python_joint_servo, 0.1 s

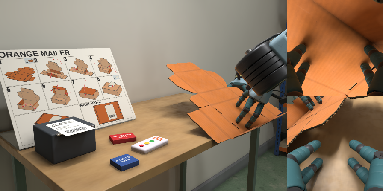R joints 33 31 -23 51 100 -95 -15, 492 -211 811, -11 88 -45, 99 13 0, 48, tips 19 -32 131, 19 32 131, -19 31 131, -19 -32 131. L joints 46 28 -89 121 16 -89 24, 384 16 810, 52 -8 -85, -31 91 -27, 99, tips 18 57 131, 19 -57 131, -19 -57 131, -19 57 131. Torso joints 689. Base. Camera 121 947 1057, 60 -78 -19, -80 -61 -1
right.servo_j([0.580, 0.541, -0.398, 0.891, 1.739, -1.652, -0.259])
right.gripper.move(0.048)
right.move_thumb(0.019, -0.032, 0.131)
right.move_index(0.019, 0.032, 0.131)
right.move_middle(-0.019, 0.031, 0.131)
right.move_ring(-0.019, -0.032, 0.131)
left.servo_j([0.809, 0.485, -1.547, 2.107, 0.274, -1.547, 0.415])
left.gripper.move(0.099)
left.move_thumb(0.018, 0.057, 0.131)
left.move_index(0.019, -0.057, 0.131)
left.move_middle(-0.019, -0.057, 0.131)
left.move_ring(-0.019, 0.057, 0.131)
torso.move(0.689)
base.move(0.000, 0.000, 0.000)

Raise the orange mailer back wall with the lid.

right.servo_j([0.645, 0.426, -0.409, 0.738, 1.758, -1.683, -0.324])
right.move_middle(-0.019, 0.032, 0.131)
left.servo_j([0.805, 0.490, -1.554, 2.103, 0.256, -1.529, 0.420])
left.gripper.move(0.097)
left.move_thumb(0.019, 0.056, 0.132)
